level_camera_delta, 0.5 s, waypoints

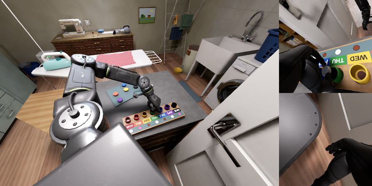R 167 1007 -281, -31 87 -39, 67 49 57, 81, tips 13 -10 103, 18 89 104, 3 90 105, -11 90 102, -24 88 86. L 88 513 336, 0 100 0, -80 0 59, 9, tips 15 -23 91, 15 -53 92, 5 -37 56, -8 -35 50, -18 -34 45. Base. Head 48 47. Camera 1362, 0 73 68, 100 0 0

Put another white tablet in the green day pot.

R500500500t500500500i500500500r500500500 L498519498500500500491t500497499i501504499m500500501r500500500l500500500 B500500500
